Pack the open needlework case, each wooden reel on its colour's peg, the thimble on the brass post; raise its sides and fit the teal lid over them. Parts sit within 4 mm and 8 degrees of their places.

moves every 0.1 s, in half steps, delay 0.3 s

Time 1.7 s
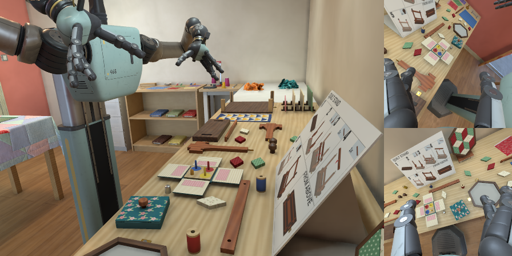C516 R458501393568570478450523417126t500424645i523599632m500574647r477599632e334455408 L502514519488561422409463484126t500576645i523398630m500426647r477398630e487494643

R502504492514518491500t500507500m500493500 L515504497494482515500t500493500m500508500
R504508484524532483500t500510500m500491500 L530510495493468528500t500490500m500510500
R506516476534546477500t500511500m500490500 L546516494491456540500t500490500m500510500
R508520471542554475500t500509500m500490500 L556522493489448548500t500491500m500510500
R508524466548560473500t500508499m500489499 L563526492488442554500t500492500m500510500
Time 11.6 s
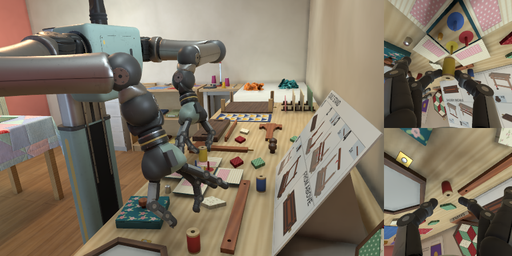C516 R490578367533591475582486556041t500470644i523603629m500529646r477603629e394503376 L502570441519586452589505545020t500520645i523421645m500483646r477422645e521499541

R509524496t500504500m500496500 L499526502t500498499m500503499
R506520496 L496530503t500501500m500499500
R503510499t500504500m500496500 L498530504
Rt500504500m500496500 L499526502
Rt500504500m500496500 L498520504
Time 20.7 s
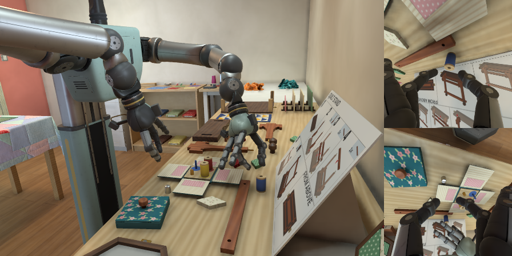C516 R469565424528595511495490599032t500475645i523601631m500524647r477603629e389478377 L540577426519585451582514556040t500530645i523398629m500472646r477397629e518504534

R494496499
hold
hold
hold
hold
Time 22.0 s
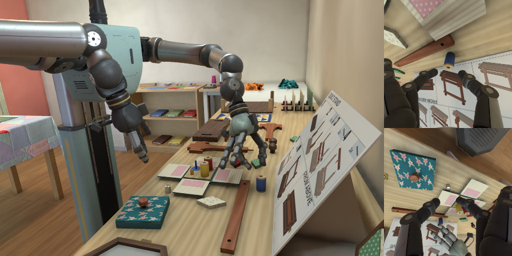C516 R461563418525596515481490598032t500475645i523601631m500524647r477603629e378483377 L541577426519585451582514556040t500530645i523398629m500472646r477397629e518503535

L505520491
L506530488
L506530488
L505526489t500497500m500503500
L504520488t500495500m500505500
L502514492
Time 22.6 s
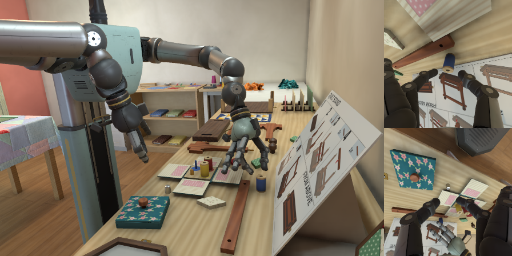C516 R461563418525596515481490598032t500475645i523601631m500524647r477603629e378483377 L542581424519585451581514556040t500530645i523398629m500472646r477397629e517506532

Lt500495500m500505500
Lt500495500m500505500
Lt500495500m500505500
Lt500495500m500505500
Lt500498500m500502500
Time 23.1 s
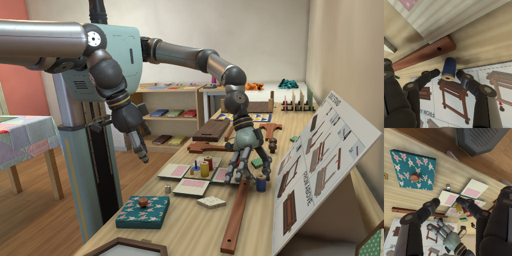C516 R461563418525596515481490598032t500475645i523601631m500524647r477603629e378483377 L543587421519585451582514556031t500525645i523398629m500477646r477397629e514508528

L498490504t500498499i500501501m500505498r500501501
L495464506t500495498i500505504m500510496r500504503
L481444515t500492497i500506505m500513495r500506505
L456444533i500506505m500511496r500506505e523472534
L431452550t500492497i500506505m500511496r500506505
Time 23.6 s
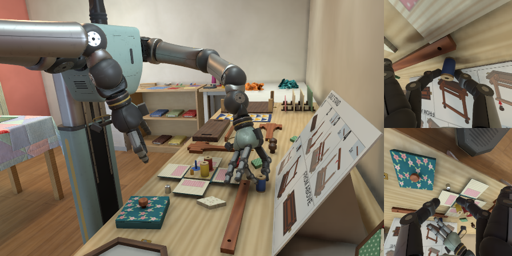C516 R461563418525596515481490598032t500475645i523601631m500524647r477603629e378483377 L543586421519585451582514556023t500521645i523398629m500480647r477398629e514508528

L419462562i500507505r500506505
L412470565i500507505r500507505
L413474563i500507504
L411474564i500507504e513492536
L412474562i500507504r500503502e510488525
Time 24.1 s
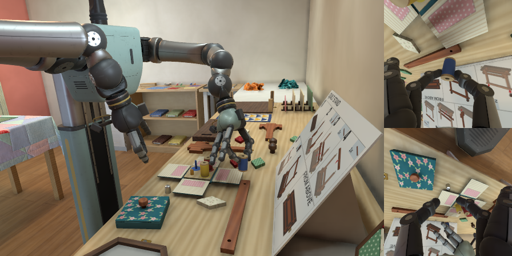C516 R461563418525596515481490598032t500475645i523601631m500524647r477603629e378483377 L529573431520585451582514556021t500520644i523407637m500482646r477406636e521502540

L413476563i500507504r500504502e507486517
L417486561e504490509
L429500551e505484503
L458520530i500503501r500504502e504486500
L485530512
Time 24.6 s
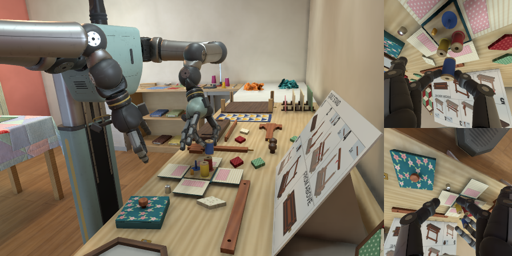C516 R461563418525596515481490598032t500475645i523601631m500524647r477603629e377483377 L506566448520585451582514556021t500520644i523417643m500482646r477413641e524500549

L495520504
L498504504499502502500i500501500r500503501
L499498502
Lr500503501
hold
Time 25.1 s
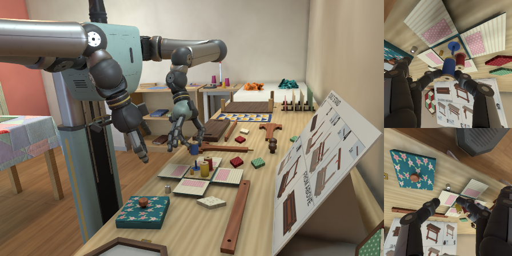C516 R461563418525596515481490598032t500475645i523601631m500524647r477603629e378483377 L496570455520585451581513556021t500520644i523422645m500482646r477418643e524499549

hold
L502504505
L504510506
L504514506
L501520503501500498500
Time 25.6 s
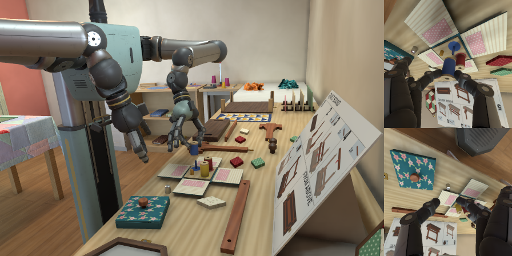C516 R461563418525596515481490598032t500475645i523601631m500524647r477603629e378483377 L496570455519585451582514556021t500520644i523423645m500482646r477421645e524499550

L499526502t500493498m500510497
L497530501t500494498
L498530504m500509497e499516502
L498528504
L498520504t500495499m500508498
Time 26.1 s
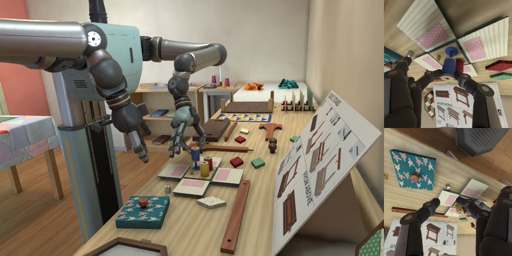C516 R461563418525596515481490598032t500475645i523601631m500524647r477603629e378483377 L497577456519585451582513556021t500520644i523423645m500482646r477421645e524503551

L498512504i500499500
L499506502
Lt500496499i500498499m500507498r500499500
Li500497499m500506498r500497499
Lt500497499i500494497m500505499r500495497
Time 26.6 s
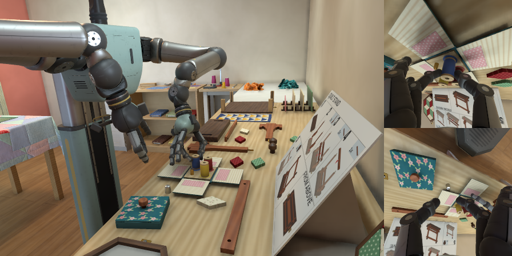C516 R461563418525596515481490598032t500475645i523601631m500524647r477603629e378483377 L497583456519585451582513556021t500520644i523422645m500481646r477421645e523507551

Lt500498499i500496498m500503499r500496498
Lt500499500i500501500m500501500r500501500
L499500502t500501500i500504502m500500499r500503502
Lm500499500
Lt500501500
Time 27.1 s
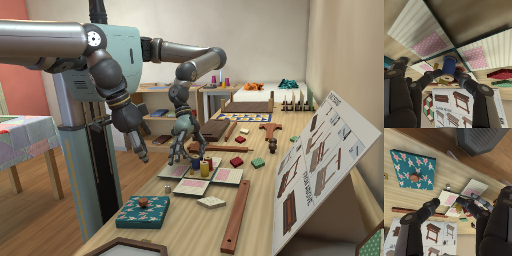C516 R461563418525596515481490598032t500475645i523601631m500524647r477603629e378483377 L497583456519585451582513556022t500521645i523417642m500481647r477417643e523507551

L498496504t500501500m500499500
L498490504t500503500m500497500
L500480504500502500500t500506500i500492496m500495500r500493496
R500502504 L504472506500504500500t500501500i500486492m500499500r500487492
R508522506502500496500 L507474513501512498500t500504500i500486492m500497500r500486492
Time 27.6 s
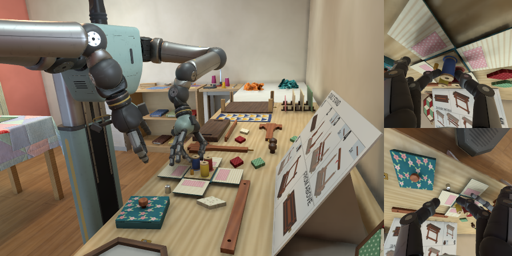C516 R461563418525596515481490598032t500475645i523601631m500524647r477603629e378483377 L497583456519585451582513556025t500522645i523421644m500479647r477420645e523507551

R517544511503500490500 L510478521503520499500t500506500i500487491m500494500r500487491
R526562516503500486500 L510484523504524497500t500509500i500490492m500491500r500489492
R528570516502502483500 L513490523502524496500t500511500i500492494m500489500r500495496
R522558514502502488500 L513494523501524498500t500512500m500488500
R513538509 L510496523504524497500t500513500m500488500r500496496
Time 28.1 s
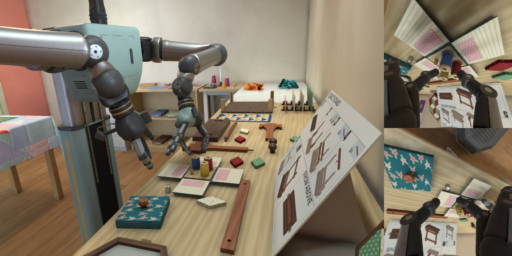C516 R464570420530594516480489597032t500475645i523601631m500524647r477603629e378485377 L498577459515586450588512546038t500528645i523404635m500473647r477404635e525503556

R506518505 L510496523504524497500t500513500i500499499m500488500r500497497
L512496524504524497500t500513500m500488500r500497497
L513496523502524496500t500513500m500488500
L513496523502526496500t500513500m500488500
L513496523504524497500t500512500m500489500e502486526
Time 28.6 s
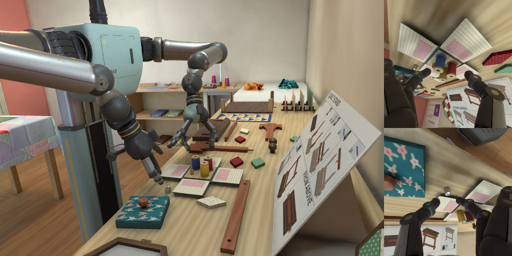C516 R469582422536592517480490598032t500475645i523601631m500524647r477603629e382489376 L502576464505587450597508525072t500545645i523398630m500456647r477401632e526501566

L513494523504524497500e501484521
L511494522504524497500r500496496e501488521
L512496524503524499500e500488522
L512498524503524499500
L512498524504526497500
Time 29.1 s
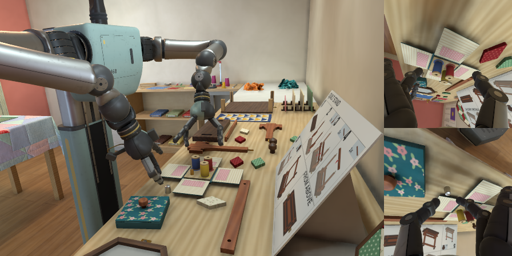C516 R469582422536592517480490598032t500475645i523601631m500524647r477603629e382489376 L505574470496588452600505501103t500561645i523398629m500440647r477400632e526498574

L511502522504526497500
L512508520502524496500
L509520518502518496500
L506528514501514498500
L502526510
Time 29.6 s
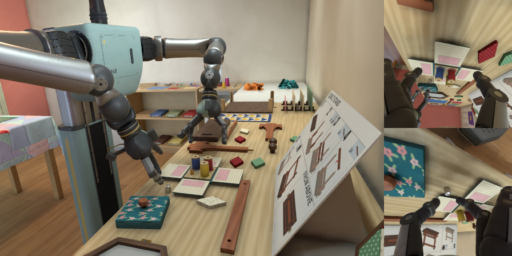C516 R469582422536592517480490598032t500475645i523601631m500524647r477603629e382489376 L509575476487589457597503477105t500562645i523398629m500439647r477400632e526495578

L499520506500502500500
L498512504
L499502502
hold
hold
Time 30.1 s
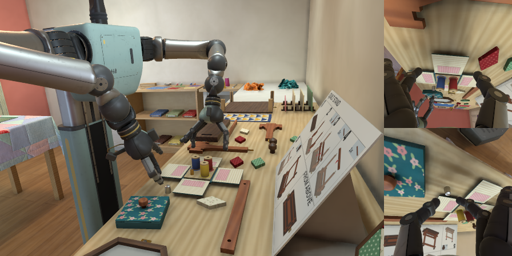C516 R469582422536592517480490598032t500475645i523601631m500524647r477603629e382489376 L510581478484590459595502469105t500562645i523398629m500439647r477400632e526498580

hold
R506516505
R512532508
R514534507
R512530508501500498500t500502500i500502498m500498500
R510526507t500506500m500495500
R506522505m500495500
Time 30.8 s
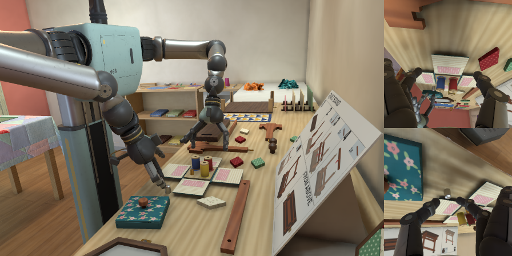C516 R471587423536592517480490598032t500475645i523601631m500524647r477603629e385489376 L510581478485590459595502469105t500562645i523398629m500439647r477400632e526498580

R504512505t500506500m500495500 L499498502
Rt500506500m500495500
Rt500505500m500495500
Rt500505500m500495500
Rt500506500m500494500
